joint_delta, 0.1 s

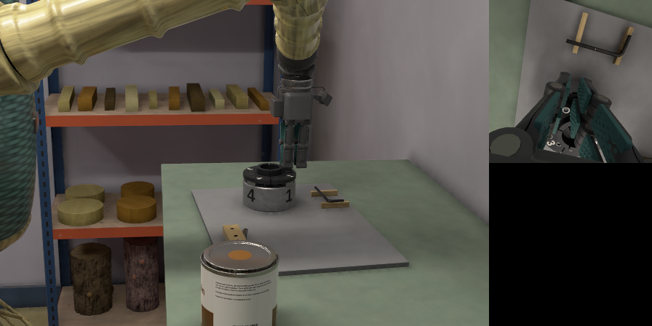R joints 112 14 62 97 110 66 -105, 710 99 98, 0 0 -100, -4 -100 0, 12. Torso joints 775. Base. Camera 299 -1292 517, 21 94 -29, 98 -21 2

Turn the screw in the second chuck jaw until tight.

R480498525495480521247500 T502 B500500500
